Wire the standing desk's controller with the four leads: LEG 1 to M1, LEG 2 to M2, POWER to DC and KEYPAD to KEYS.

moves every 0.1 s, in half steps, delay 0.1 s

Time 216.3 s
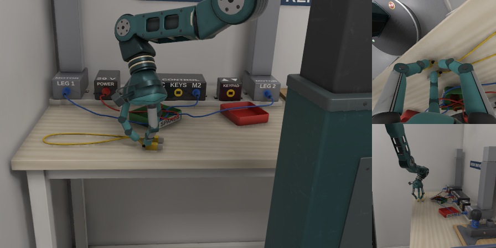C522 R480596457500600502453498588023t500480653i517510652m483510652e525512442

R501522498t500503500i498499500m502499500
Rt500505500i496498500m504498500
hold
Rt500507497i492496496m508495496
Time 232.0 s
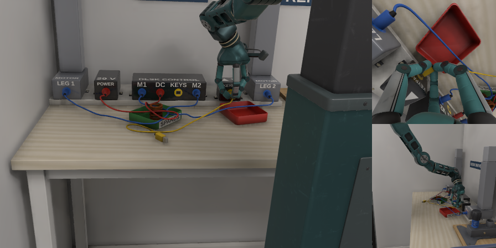C522 R540589529508599488418499443009t500484652i506504648m486508653e542505470

R495492515498498499500
R495494515
hold
hold
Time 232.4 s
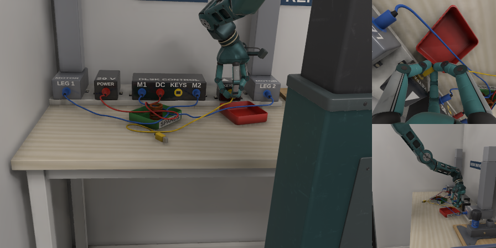C522 R540588530508599485418498443009t500484652i506504648m486508653e541503472

R497496512
R498496508
R498498506i494495496m516489490
R497498503502500501500t500510495i496497497m512492493
R497498503t500503498i499499499m504497498
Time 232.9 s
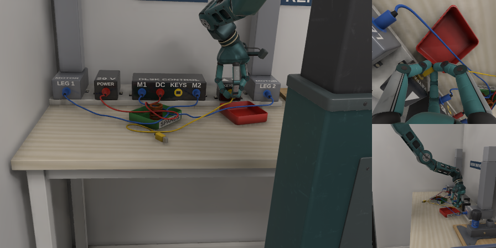C522 R540589530508599486418498443009t500484652i506504648m486508653e541504471

Rt500499500i501500500m499500500
Rt500499500i501501500m499501500
Rt500498500i502501501m499501500
Rt500498500i503502501m498501500
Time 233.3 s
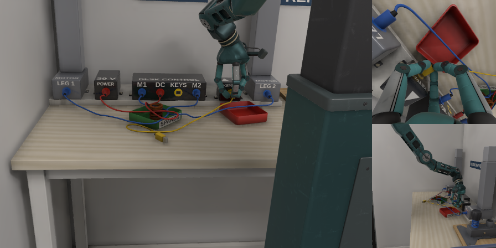C522 R540588530508599486418499443013t500482652i507504648m485509653e541504471

Rt500497499i503502500m498501499
hold
Rt500499500m499501500
hold
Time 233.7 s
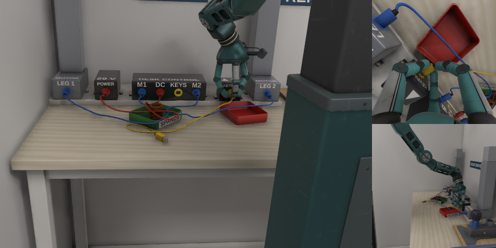C522 R540588530508599487418499443018t500480652i510506649m483510652e541504471

R502502501502500501500
R501504498510500503500i504502502
R501504496519500508500
R501506496524498509500i504502502
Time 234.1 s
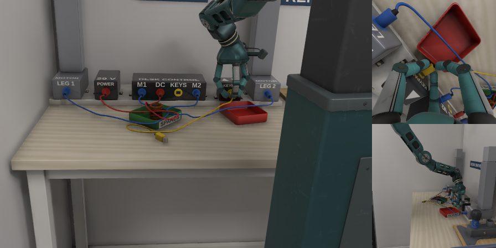C522 R540589530506599491418500443020t500480652i512507649m482510653e543508465

R501506496526500510500i503502502
R501506496525500507500i503502502
R501506496521500506500
Ri502501501
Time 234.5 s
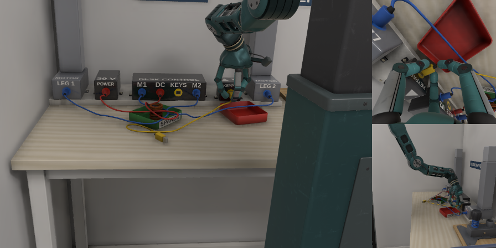C522 R540590530500599510418506443023t500480652i516509652m482510653e547514453

R500500500504500501500
R499500502
hold
hold
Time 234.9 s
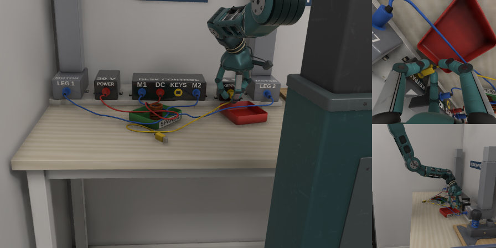C522 R540590530499599514418507443024t500480652i517510652m482510653e547515453

hold
R502498499t500502500i498499500m503498500
Rt500504500i496498500m505497500
Rt500504500i496497500
Rt500504500i496498500
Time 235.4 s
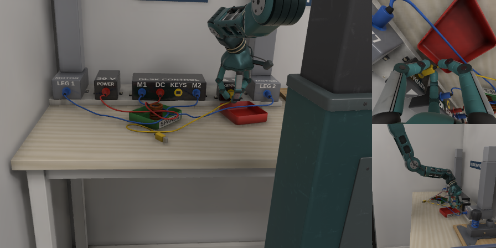C522 R540590530499599514418507443019t500482653i515509653m485509653e548515452

Rt500505498i493496497m508496496
Rt500511495i487492492m514492492
Rt500514493i482490489m519489489
hold
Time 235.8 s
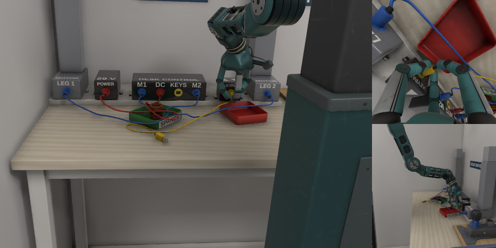C522 R540590530499599513418507443014t500484652i512507652m487508652e548515452

Ri485491491
hold
R499500502
Rt500517492i481489488m522487487
R498498506t500527484i469482475m534481473
R499496510t500535475i462478462m541476460
R500496515i462478462
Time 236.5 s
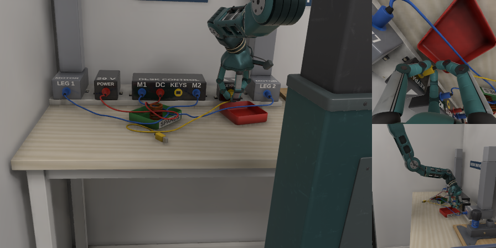C522 R540590530499599513418507443012t500484652i511506651m488507652e547515453

R499496518
R498496522
R496494526
R496492528
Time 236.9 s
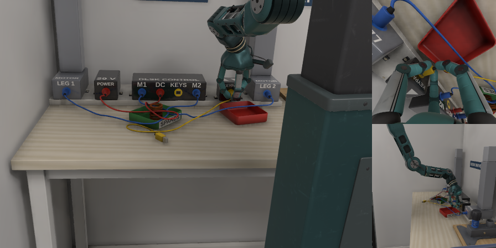C522 R540590530499599512418506443011t500485651i510506651m488507652e547514454

R497492532
R496492536
R495490538
R494488542
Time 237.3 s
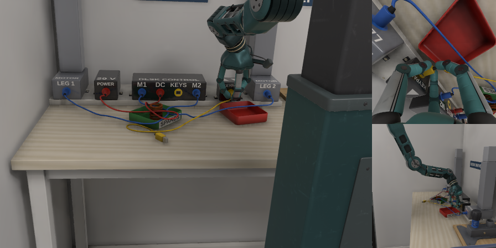C522 R540590530499599511418506443011t500485651i511506651m488507652e547513456

R495488544
R494490548
R495488546
hold
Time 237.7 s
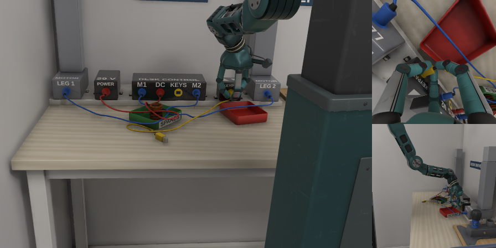C522 R540590531500600510418505443011t500485651i511506651m488507652e546512458

hold
R497490530
R497494518
R500496508
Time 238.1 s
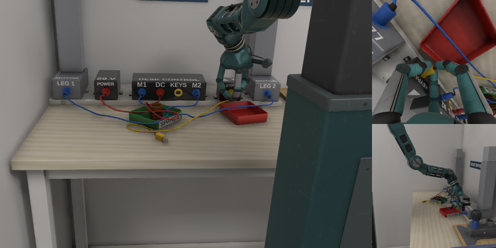C522 R540590531499599511418506443011t500485651i510506651m488507652e547513456

R500498500t500533477i463479463
R500500500t500525484i471483475m532481473
Rt500509495i490494493m513493491
Rt500496501i506503501m497502500
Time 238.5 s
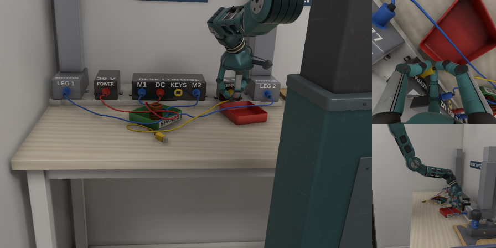C522 R540590531499599514418507443011t500485651i510506651m488507652e547514454

Rt500495501i508505501m494503500
Rt500495501i508505502m494503501
Rt500496501i507504502m495503501
Rt500499500i502501500m498501500
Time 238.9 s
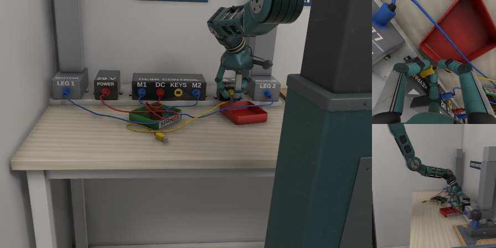C522 R540590531499599514418507443025t500479652i518510652m482510652e547514454

Ri499500500m501500500
hold
hold
R499480496t500502499i498499499m502499499
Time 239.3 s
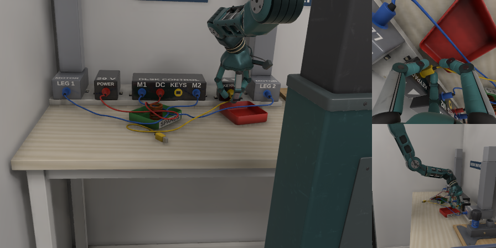C522 R540590531499599514418507443026t500479652i519511653m482511652e547514454

R495462490499502502500t500506498i493496497m507496497
R484466477500522508500t500502500i497498499m502499499
R471478464499544516500t500504498i493496497m506496497
R460490453500560523500t500497502i503502502m497502502
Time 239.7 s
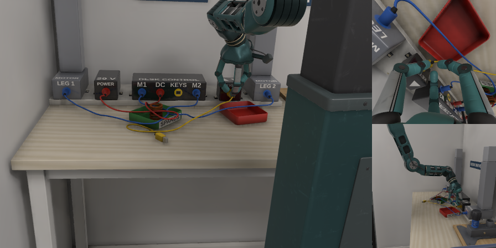C522 R538584528496599514412503453017t500482651i514508651m486508651e547516450

R454496445498570527500t500497501
R451498442495574530500
R451500440493576531500t500499500
R453500440492574535500
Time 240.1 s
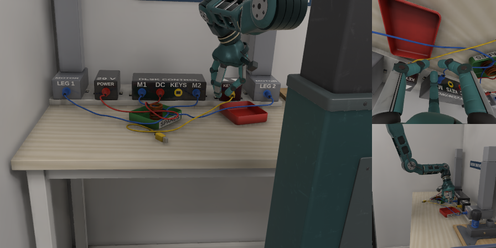C522 R527583516484597518402483504023t500480652i517510653m483510652e547517446

R453500440489572536500
R453500440485572535500
R451502440483572537500
R451502440479572537500
